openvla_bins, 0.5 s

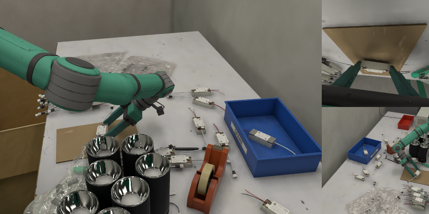R -199 86 1115, -73 59 35, 5 56 -83, 89. Camera 1486, 0 -83 -56

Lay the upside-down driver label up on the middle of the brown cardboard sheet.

126 137 132 128 117 141 216
